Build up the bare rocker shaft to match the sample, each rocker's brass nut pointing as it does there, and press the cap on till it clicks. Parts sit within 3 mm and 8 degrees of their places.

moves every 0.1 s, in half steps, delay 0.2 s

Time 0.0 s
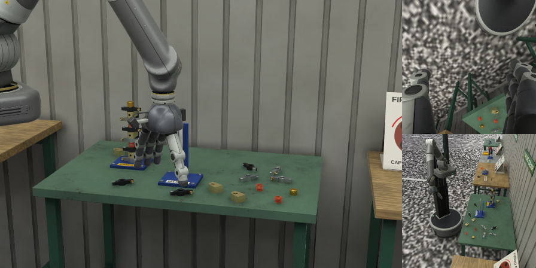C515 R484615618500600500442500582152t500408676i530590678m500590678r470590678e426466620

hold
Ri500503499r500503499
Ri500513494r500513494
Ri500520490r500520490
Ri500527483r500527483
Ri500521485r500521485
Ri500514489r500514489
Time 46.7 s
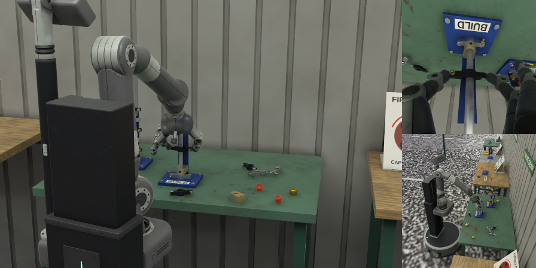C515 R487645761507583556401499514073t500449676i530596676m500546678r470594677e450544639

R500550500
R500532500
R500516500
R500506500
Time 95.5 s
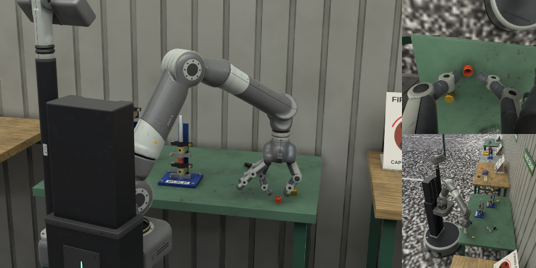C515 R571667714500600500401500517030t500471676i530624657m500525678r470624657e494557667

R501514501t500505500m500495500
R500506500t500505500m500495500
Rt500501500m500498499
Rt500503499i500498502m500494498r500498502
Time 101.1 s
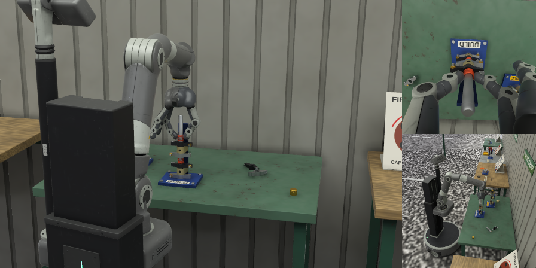C515 R487632763500600500402500521018t500478675i530595676m500519678r470595676e466549668

R500502500t500504499m500494498
Rt500499500m500499500
Rt500498500m500501500
Rt500497500m500503500
Rt500497500m500504500
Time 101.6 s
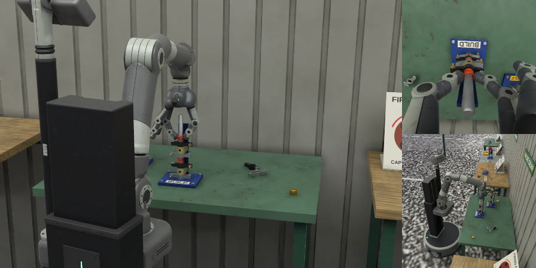C515 R487632763500600500402500521020t500476676i530595676m500520678r470595676e466549668

Rt500492500i500508496m500509500r500508496
Rt500485500i500518490m500516500r500517491
R499496496t500478500i500520488m500522500r500517490
R498480480t500474500i500518488m500526500r500516489
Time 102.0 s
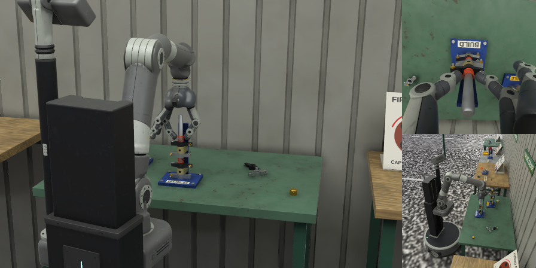C515 R487632763500600500402500521028t500473676i530597675m500524678r470597675e466549668

R498460462501506499500t500477500i500513491m500523500r500514490
R506436441506528497500i500508493r500511492
R520426430509548498500m500507499
R543428440506564497500i500503497r500502498
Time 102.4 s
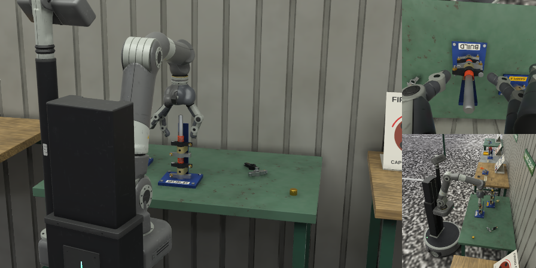C515 R486626758500600502403500525087t500444676i530622659m500555679r470620661e463546658

R561444460501574499500i500503497
R577470487500578500500i500503497r500503497
R587492507499578499500i500503497
R594520529499576499500i500503497
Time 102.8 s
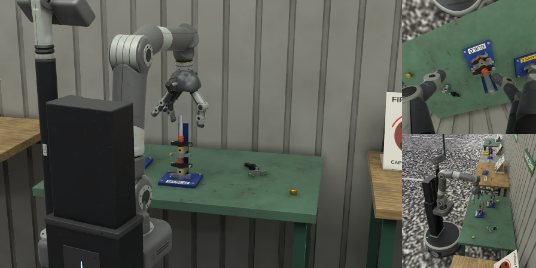C515 R495613747504600506423500564096t500440676i530620661m500559678r470622660e460545650

R593542543500574500500i500506495
R591558550499574501500
R588568552499574501500i500505496
R584574556501572501500i500503497
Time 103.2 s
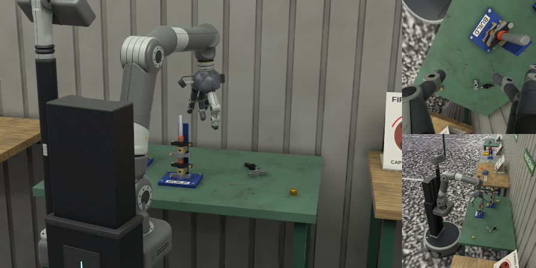C515 R515616752506600502472500596096t500439676i530619662m500559678r470622659e468548661

R580576555503570500500
R577580555503570500500
R572584556504570502500
R570584556506568503500
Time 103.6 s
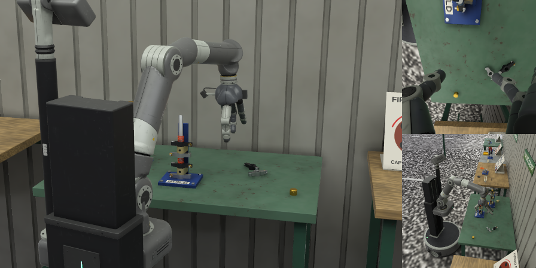C515 R533631763504600498528501596096t500439676i530624657m500559678r470622659e480557680

R568584554504566502500
R564582550504562502500
R554574545506554500500
R540556532504540499500
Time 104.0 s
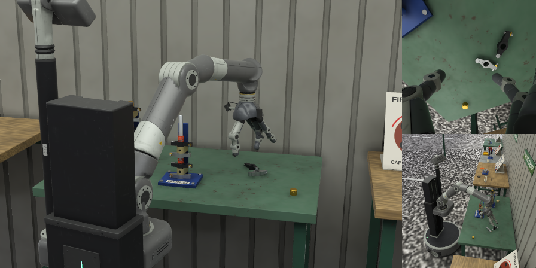C515 R549649775501600497573501568096t500439676i530625657m500559678r470622659e491572697

R524538521504524499500
R512518510504510499500
hold
R499500501501500499500
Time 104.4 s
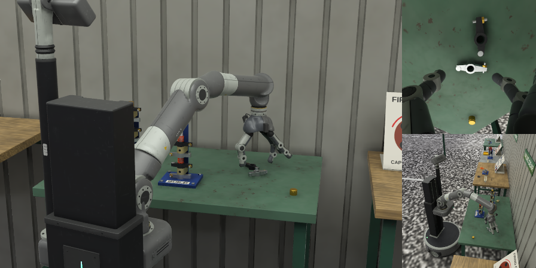C515 R559663782499600499591501541096t500439676i530625657m500559678r470622659e498585705

R499500501
hold
R500502500t500504500m500495500r500502498
R500516503
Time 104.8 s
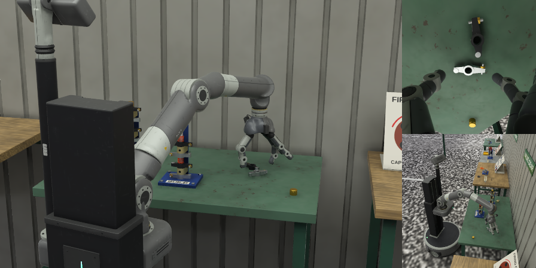C515 R559663782500600500592500540096t500439676i530625657m500559678r470622659e498585705

R501530504t500504500m500495500
R501536504m500495500r500503497
R500532503t500502500m500495500
R500524500t500502500m500495500
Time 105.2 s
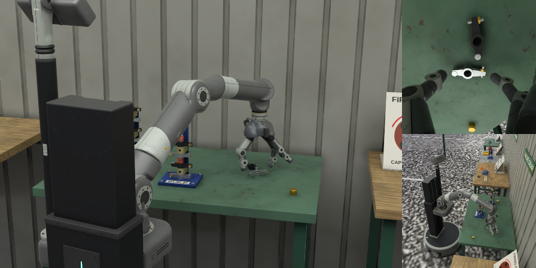C515 R559668783500600500591500540087t500443676i530625657m500553678r470621660e498586706

R499514499t500504500m500495500
Rt500504500m500495500
R500500500t500505500m500495500
Rt500505500m500501500
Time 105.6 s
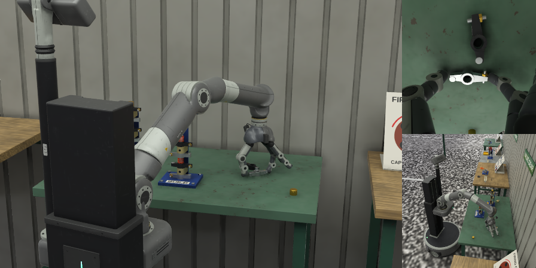C515 R559672783500600500591500540080t500445676i530625657m500549678r470621661e498587707

Rt500501500m500499500
Rt500503500i500498502m500494500r500503497
Rt500505500i500493506m500488499r500499500
Rt500507499i500493506m500486498r500495504
Ri500492506m500488498r500494505
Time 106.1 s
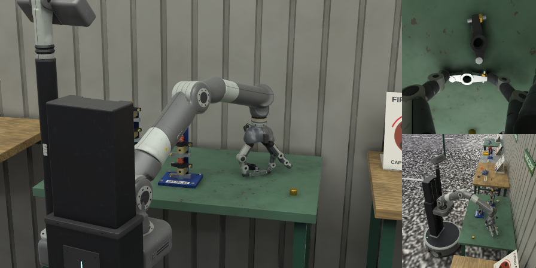C515 R559672783500600500591500540075t500448676i530624658m500546678r470620661e498587706

R499494501500498500500t500509499i500492506m500487498r500495504
R493474501500486500500i500492506r500496503
R483448499500472500500i500492505
R465422497500452500500i500492505r500497502
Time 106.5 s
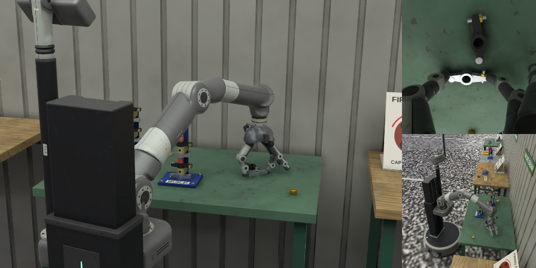C515 R559671783500600500591500542073t500448676i530614666m500545678r470612668e498586706

R446408497500436500500i500492505
R432404497500426500500i500492505
R425406495499424501500i500492504
R421410493497424500500
